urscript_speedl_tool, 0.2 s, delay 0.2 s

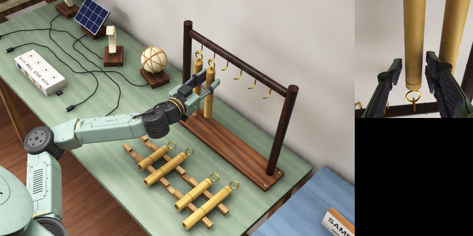R 104 894 996, 66 -1 75, -75 0 66, 40. Camera 1141, 0 73 68, 100 0 0

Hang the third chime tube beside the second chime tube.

speedl(in_tool([0.044, -0.023, -0.159, 0.03, 0.70, 0.04]), a=5)
rq_move(170)
